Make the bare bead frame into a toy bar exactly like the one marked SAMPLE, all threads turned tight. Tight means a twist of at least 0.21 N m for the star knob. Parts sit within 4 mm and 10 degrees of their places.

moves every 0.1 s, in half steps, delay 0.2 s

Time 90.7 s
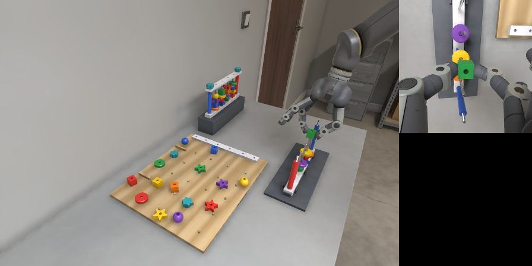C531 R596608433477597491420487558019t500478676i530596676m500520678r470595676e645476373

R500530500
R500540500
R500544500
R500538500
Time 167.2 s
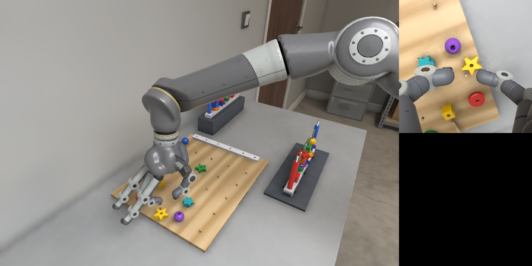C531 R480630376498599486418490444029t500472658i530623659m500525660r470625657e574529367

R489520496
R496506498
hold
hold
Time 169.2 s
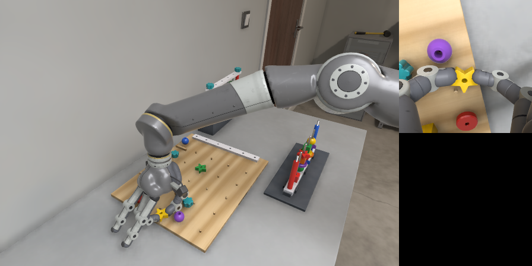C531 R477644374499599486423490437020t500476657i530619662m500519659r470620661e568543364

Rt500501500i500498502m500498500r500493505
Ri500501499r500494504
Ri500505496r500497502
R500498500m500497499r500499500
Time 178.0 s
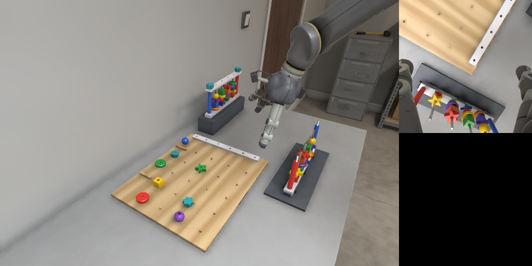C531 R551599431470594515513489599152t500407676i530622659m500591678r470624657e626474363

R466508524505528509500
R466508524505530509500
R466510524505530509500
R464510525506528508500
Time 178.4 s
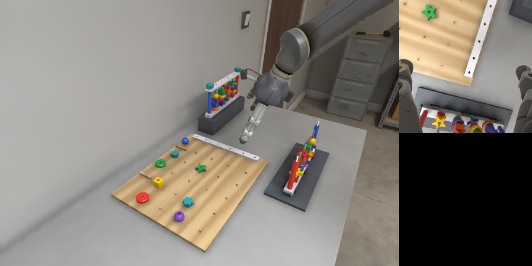C531 R543601437468592524535488593152t500407676i530622659m500591678r470624657e620477363

R465512527505528506500
R467512526505530506500
R467512526508530507500
R466512524508528507500
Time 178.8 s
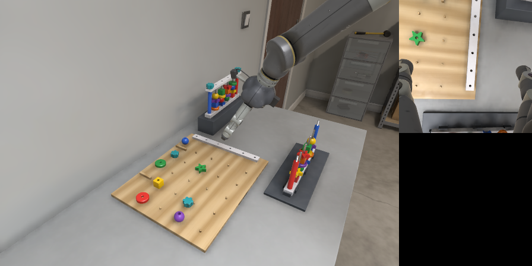C531 R535603443470589534556488582152t500407676i530622659m500591678r470624657e609481361

R466514524508528507500
R467514526509530505500
R464514525509530505500
R464514525509528505500
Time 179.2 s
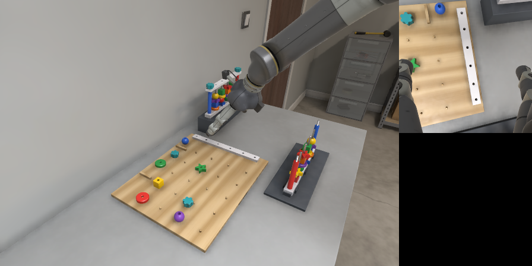C531 R528606449474586544574488567152t500407676i530622659m500591678r470624657e596488355

R465516527509528505500
R465518527508530504500e438564472
R464520525510530503500
R462520527510528503500
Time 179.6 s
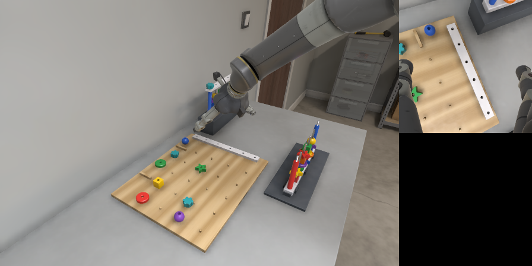C531 R520609455482582554587488548152t500407676i530622659m500591678r470624657e581499348

R462520527510528503500
R464522528510528503500
R462526529511528501500
R462528529511528501500
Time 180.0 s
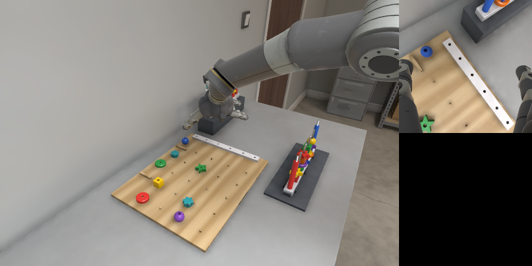C531 R512614461494578562596488526152t500407676i530622659m500591678r470624657e569517344

R462530527510526503500
R467530526508522501500
R474532522506516501500
R479532516503508500500
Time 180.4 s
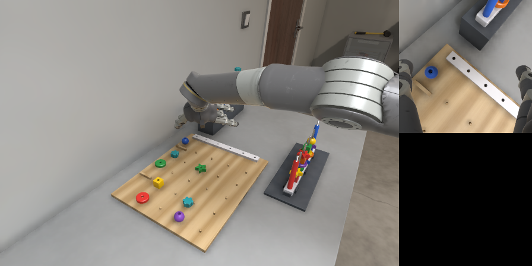C531 R504620467507574567599488504152t500407676i530622659m500591678r470624657e562540348

R486518508503502500500
hold
hold
hold
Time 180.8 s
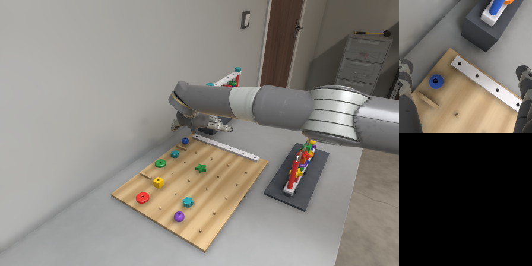C531 R500625470511572569599487497152t500407676i530622659m500591678r470624657e564555358

hold
R510512500
R519524498
R517536499
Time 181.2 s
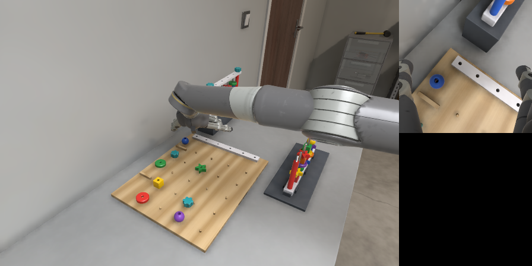C531 R500625470511572569599487498152t500407676i530622659m500591678r470624657e564555357

R513542500
R508538501
R503524500
R500516500
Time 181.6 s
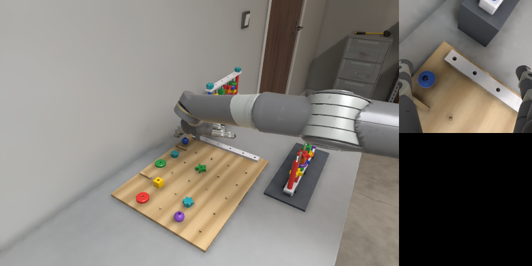C531 R504634470511572568599487498152t500407676i530622659m500591678r470624657e563556355

R500514500
R500510500
hold
R506498498
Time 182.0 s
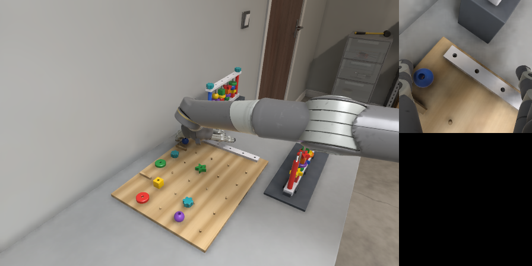C531 R504637470511572569599487498152t500407676i530622659m500591678r470624657e563559355

R512498496
R512498493
R514500492
R517500492
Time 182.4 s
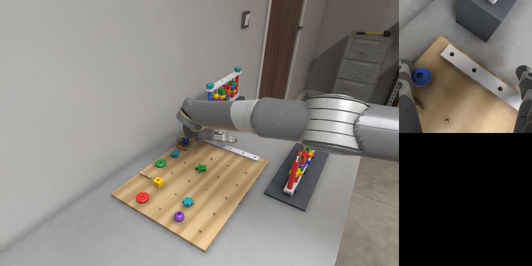C531 R506637469511572569599488498152t500407676i530622659m500591678r470624657e563558354

R517500492
R517500492
R517500492
R517498492
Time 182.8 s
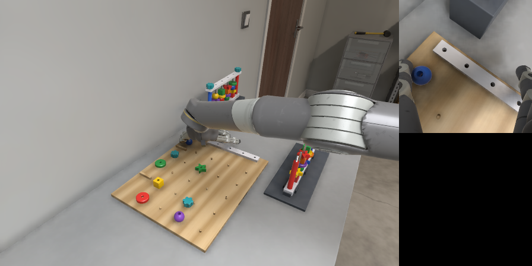C531 R509638468511572569599488498152t500407676i530622659m500591678r470624657e561554349

R517498492
R517500492
R515500493
R514500495
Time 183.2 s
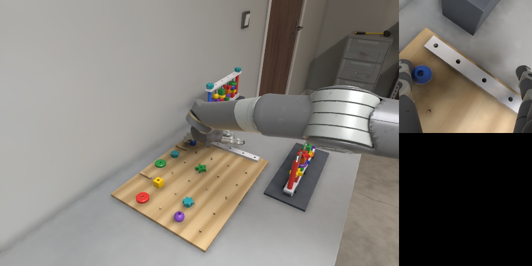C531 R513637466510572569599488498152t500407676i530622659m500591678r470624657e560551345

R512500496
R508500497
R502496499
R500486500
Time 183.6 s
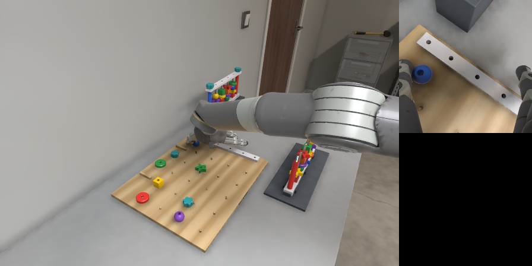C531 R515637465511572569599488498152t500407676i530622659m500591678r470624657e560549343

R500472500
R498462501
R498460501
R500476500
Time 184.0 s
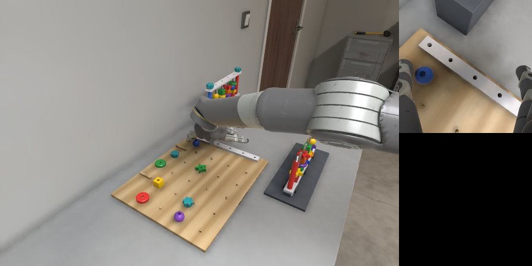C531 R515633465511572569599488498152t500407676i530622659m500591678r470624657e560546342

R500492500
hold
hold
R500478500t500505500i500503497m500496500
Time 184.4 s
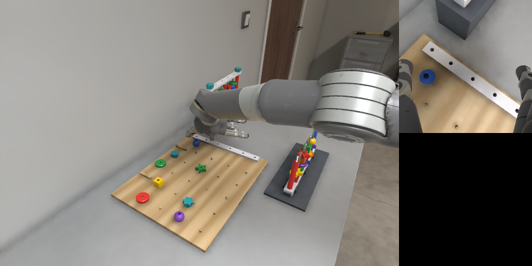C531 R515629465511572569599488498152t500407676i530622659m500591678r470624657e560543342

R500454500t500512500m500488500
R500438500t500512500m500489500
R502432499t500510499i500503497m500490499
R500428500t500508499m500490499
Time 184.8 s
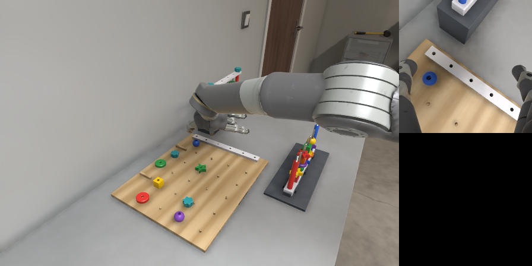C531 R515622465511572569599488498142t500416676i530622660m500581679r470624657e561540341

R500428500t500507500m500489500
R500428500500498500500t500506500m500488500
R500428500500492500500t500507500m500488500
R500436500497480500500t500507500m500488500
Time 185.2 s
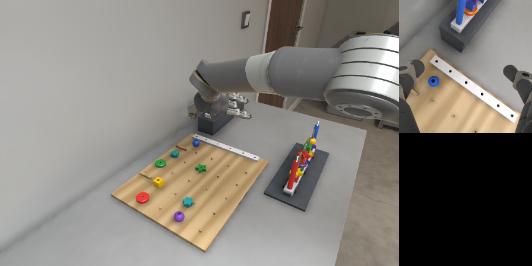C531 R515606465510572569599488498119t500426676i530621660m500568678r470624657e563531340

R498444501497470500500t500508500m500488500
R498450501497464500500t500508500m500488500
R497452500497462500500t500509500m500488495
R497456500497464500500t500509499m500488489
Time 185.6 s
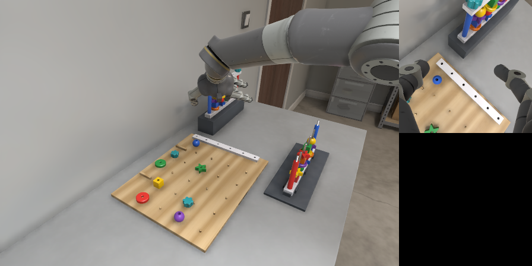C531 R515593465498573568598487516096t500433676i530621660m500553678r470624657e568517339

R496458501497464500500t500510500m500487484
R493460501497464500500t500510500m500489488
R493460501496464498500t500510499m500497493
R491460502496462498500t500512492m500497498
